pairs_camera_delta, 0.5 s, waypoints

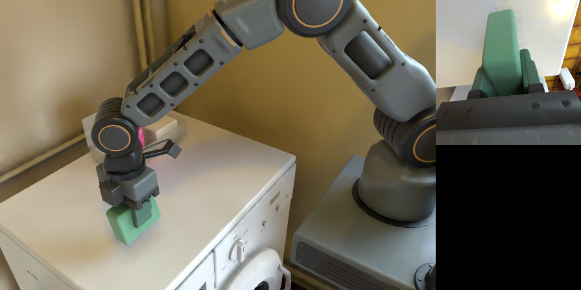R -155 124 703, 2 82 57, 81 32 -49, 32. Camera 582, -1 -83 -55

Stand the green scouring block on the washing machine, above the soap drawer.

position x=-1 y=+49 z=+5 rotation rx=-0.5 ry=+0.2 rz=+0.3 grip=-5
